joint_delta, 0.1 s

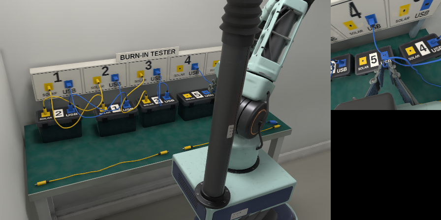R joints 68 32 40 121 -6 6 -33, 519 -232 166, 54 0 -84, 1 -100 1, 17. Torso joints 340. Camera -530 473 795, 78 -35 -52, -39 -92 4

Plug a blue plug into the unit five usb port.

R411525440439501510525483
